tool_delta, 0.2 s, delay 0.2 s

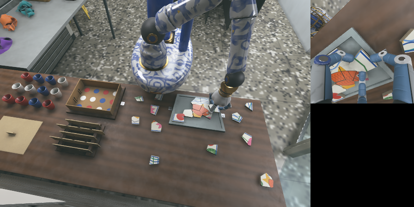R 325 727 421, 0 100 1, 29 1 -96, 42, tips 0 -29 133, 25 14 132, -26 15 132. Base. Camera 753, 0 85 53, 100 0 0

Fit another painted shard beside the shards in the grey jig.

R500500500500500500499t500499500i501500500m499500500 B500500500
